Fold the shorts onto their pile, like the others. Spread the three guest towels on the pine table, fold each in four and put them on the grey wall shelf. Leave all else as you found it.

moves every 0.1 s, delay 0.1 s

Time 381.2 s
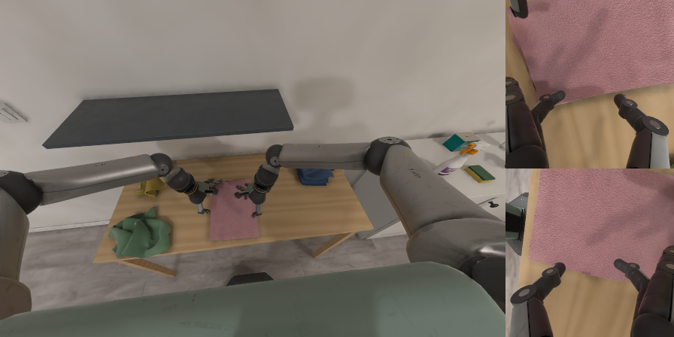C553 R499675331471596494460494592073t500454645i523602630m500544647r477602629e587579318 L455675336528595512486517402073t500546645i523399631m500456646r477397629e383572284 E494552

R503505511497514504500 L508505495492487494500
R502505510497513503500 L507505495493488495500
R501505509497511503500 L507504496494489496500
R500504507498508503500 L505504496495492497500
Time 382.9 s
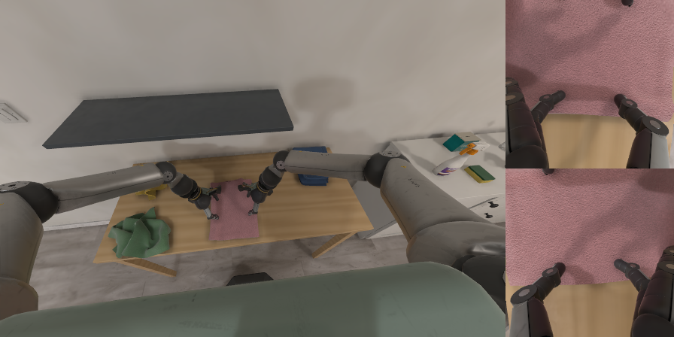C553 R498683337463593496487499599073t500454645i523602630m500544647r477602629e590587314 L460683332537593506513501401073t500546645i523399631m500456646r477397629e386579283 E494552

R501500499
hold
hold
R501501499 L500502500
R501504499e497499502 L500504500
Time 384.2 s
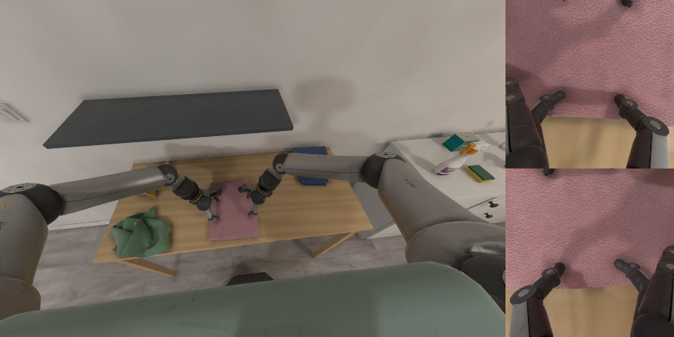C553 R498686337462593496488499599073t500453645i523602630m500544646r477602629e588588314 L460687333537593506513501401074t500547645i523399631m500456646r477397629e387582283 E494552

Rt500505500m500495500 Lt500495500m500505500
hold
Rt500506500m500495500 Lt500495500m500505500
Rm500495500 Lt500495500m500505500
Rt500505501m500495501 Lt500495500m500505500
Rt500506501m500495501 Lt500495500m500505500
Rm500495500 Lt500495500m500505500
Rt500505500m500495500 Lt500495500m500505500
Rt500505500m500495500 Lt500495500
Rm500495500 Lt500495500m500505500
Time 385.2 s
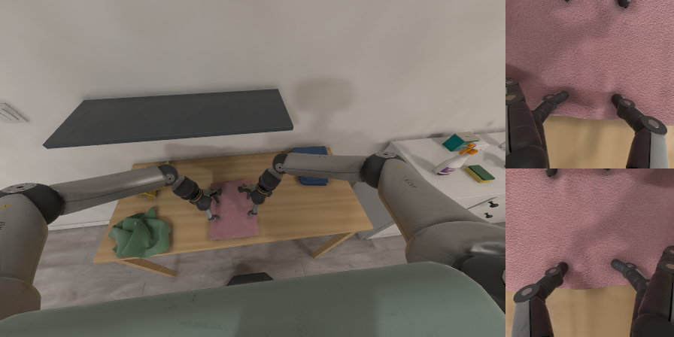C553 R497686337462593496488499599063t500458645i523602630m500539646r477602629e588588315 L460686333537593506513501401063t500542645i523400631m500461646r477397629e387582283 E494552

Rt500505500m500495500 Lt500495500
Rt500505500m500495500 Lt500495500m500505500
Rm500495500 Lt500495500
Rt500505500m500495500 Lm500505500
Rt500505500m500495500 Lt500495500
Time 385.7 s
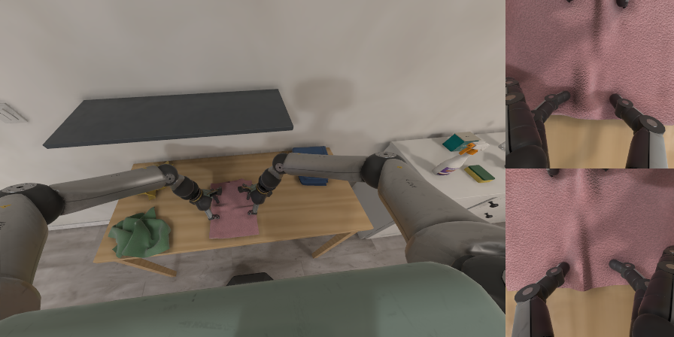C553 R497686337462593496488499599057t500461645i523602630m500536646r477602629e588588315 L460686333537593506513501401057t500538645i523400631m500464646r477397629e387582283 E494552

Rt500505500m500495500 Lm500505500
Rt500505500m500495500 Lt500495500
Rt500505500m500495500 Lm500505500
Rt500505500m500495500 Lt500495500
Rt500505500m500495500 Lt500495500m500505500
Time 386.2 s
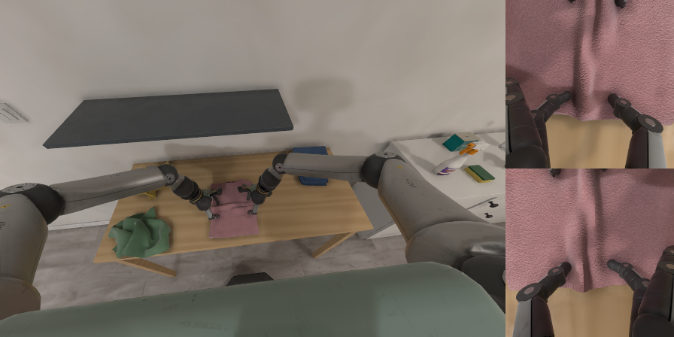C553 R497686337462593496488499599053t500463645i523602630m500534647r477602629e588588315 L460686333537593506513501401052t500536645i523400631m500466646r477397629e387582283 E494552

Rt500505500m500495500
Rt500505500m500495500 L500503499t500495500m500505500
Rt500505500m500495500 Lt500495500m500505500
Rt500505500m500495500 Lt500495500
Rt500506500m500495500 Lt500495500m500505500
Rm500495500 Lt500495500m500505500
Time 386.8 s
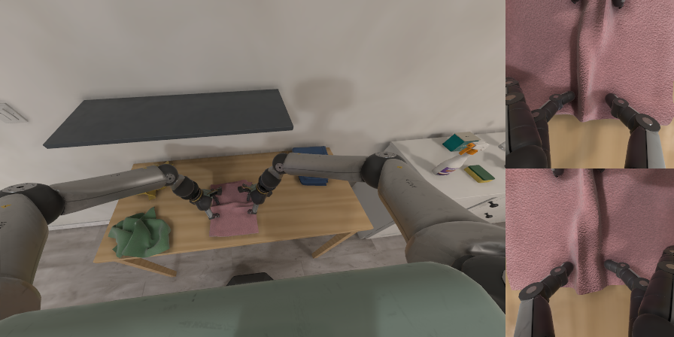C553 R497686337462593496488499599045t500466645i523602630m500529647r477602629e588588315 L460686333537593506513501401045t500532645i523399631m500470646r477397629e387582284 E494552

Rt500506500m500495500 Lt500495500
Rt500506500m500495500 Lt500495500m500505500
Rt500506500m500495500 Lt500495500m500505500
Rt500506500m500495500 Lt500495500m500505500
Rt500506500m500495500 Lt500495500m500505500
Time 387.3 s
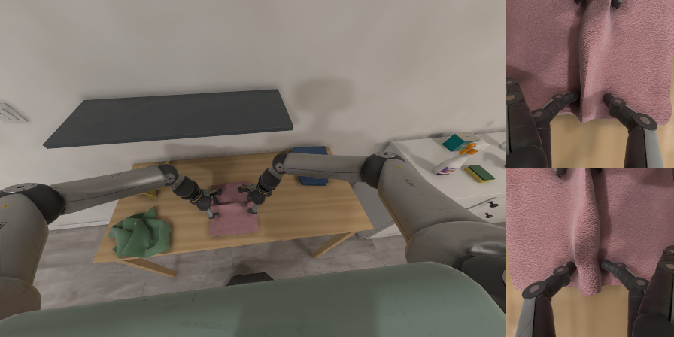C553 R497686337462593496488499599036t500471645i523602630m500525647r477602629e588588315 L461686333537593506513501401037t500529645i523399631m500474647r477397629e387582284 E494552

Rt500506500m500495500 Lt500495500m500505500
Rt500506500m500495500 Lt500495500m500505500
Rt500506500m500494500 Lt500495500m500505500
Rt500507500m500494500 Lt500494500m500505500
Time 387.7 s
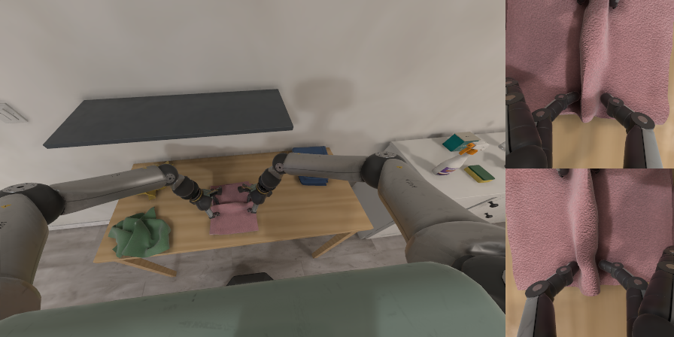C553 R497686337462592496488499599028t500475646i523602630m500521647r477602629e588588315 L461686333537593506513501401030t500525645i523399631m500477647r477397629e387582284 E494552

Rt500507499m500494499 Lm500505500
Rt500501499m500494499 Lt500494500m500506500
Rm500493499 Lt500494500m500506500
Rt500507498m500491497r500500501 Lt500494500m500506500
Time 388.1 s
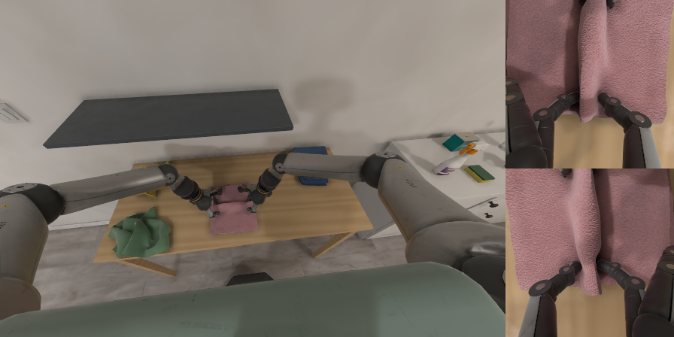C553 R497686337462592496488499599021t500479645i523602630m500518647r477602629e588588315 L461686333537593506513501401022t500521645i523399631m500481647r477397629e387582284 E494552

Rt500517494i500498502m500478490r500497503 Lt500494499m500506499
R502503498t500526489i500495504m500466481r500494505 Lt500499499m500507499
Rt500526488i500492507m500466479r500494505 Lm500507499
Rt500523489m500468481r500494505 Lt500494498i500499499m500508497
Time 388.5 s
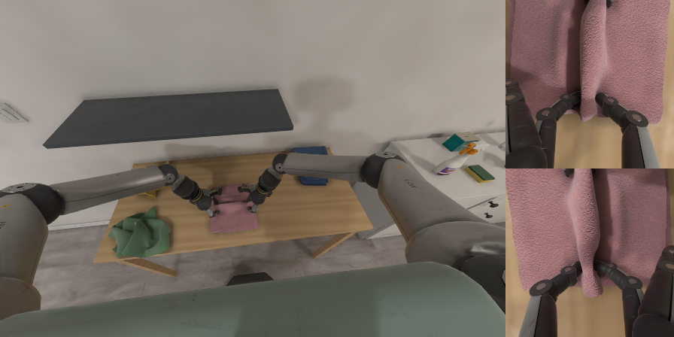C553 R497686337462593496488499599009t500484644i523600632m500511645r477600631e588588315 L461686333537592507513502401016t500517645i523399631m500484647r477397629e387582283 E494552

Rt500523489i500494505r500494505 Lt500484494i500501501m500522489r500504503
Ri500493505r500493505 L499503497t500475489i500504503m500533480r500506505
Ri500495503r500493505 Lt500474487i500507505m500535478r500506505
Rr500493504 Li500507505r500506505
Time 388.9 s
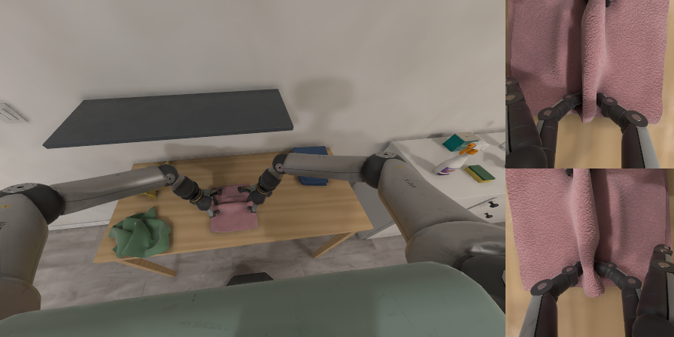C553 R497686337462593497487499599007t500485643i523592638m500510644r477593637e588588314 L461686333537592507513502401007t500514644i523401632m500489645r477400632e387582283 E494552

Rr500493504 Li500507505m500533480r500506505
Ri500503498r500494504 Li500507504r500507505
Rr500493504 Li500507504r500507505
Li500507504r500507504
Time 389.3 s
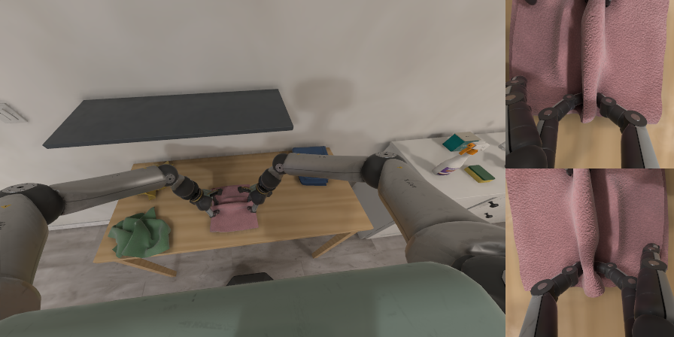C553 R497686337462593497487498599007t500485643i523585643m500510644r477588640e588588314 L461686333537592507513502401006t500513644i523410638m500490645r477406636e387582283 E494552

Rr500496502 Li500507504r500507504
Rr500495502 Li500507504r500507504
Rr500495503 Li500507503r500507504
Rr500494503 Lr500507504
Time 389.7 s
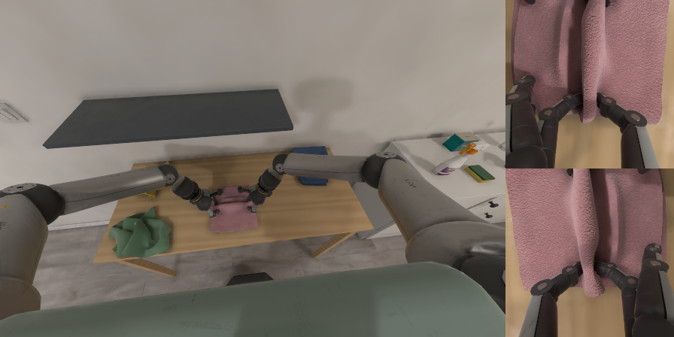C553 R497686337462593497487498599007t500485643i523586642m500510644r477587641e588588314 L461686333537593507513502401006t500513644i523417642m500490645r477410639e387582283 E494552

R502500498r500493503 L499500498
R502498498r500495503 L499497498r500507504
R502494499r500494503 L499494498r500507504
R502490499r500494503 L499490498498500500500r500507503
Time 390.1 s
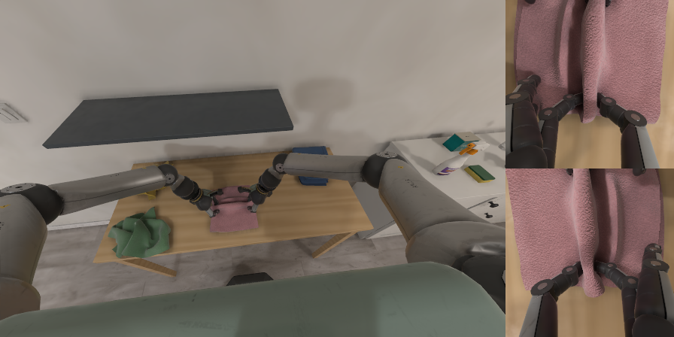C553 R498685337462593497488498599007t500485643i523586642m500510644r477583643e589588314 L461686333537593507513502401006t500513644i523423645m500490645r477414641e386581283 E494552

R501486498499500500500r500496501 L499486497
R501484498r500498501 L499484497r500504502e497489502
R502484499 L499483497r500502501
R502484499499500500500 L499483497
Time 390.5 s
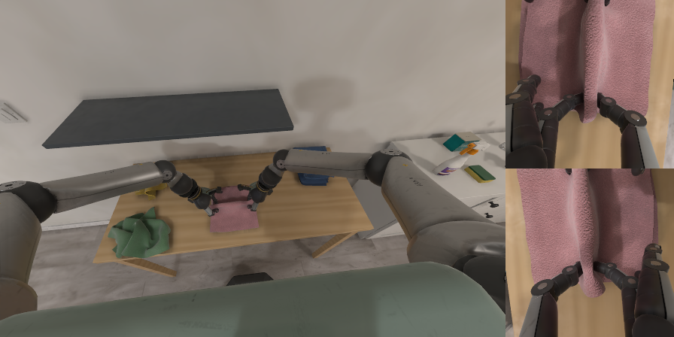C553 R498680336462593496487499599007t500485643i523586642m500510644r477578645e590585314 L461680332537593505513500401006t500513644i523423645m500490645r477421644e385578283 E494552

R502484498m500468481 L499484497
R501484497 L500484496
R502484496 L500484495
R502484495 L500485494
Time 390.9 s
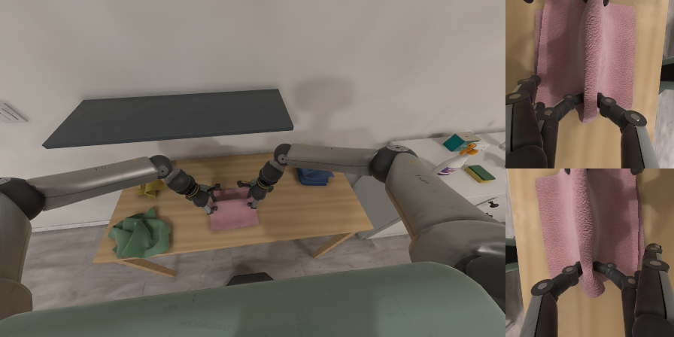C553 R498673336462593495487500599007t500485644i523586642m500510644r477578645e592583315 L461673331537593505513500401006t500513644i523423645m500490645r477422645e383575282 E494552

R502484493e504490502 L500484494
R502485493t500523488 L500484494
R502485494 L500485493
R502485493 L500485493
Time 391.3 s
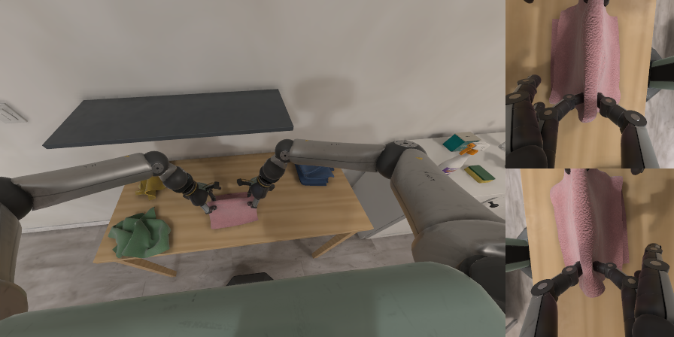C553 R498667333462593495487500599007t500485644i523586642m500510644r477578645e594579316 L461667329537593506513500401006t500513644i523423645m500490645r477422645e381572281 E494552

R502484494 L500484494
R502484494 L500484494
R502484494 L500484494
R503485494 L501485494
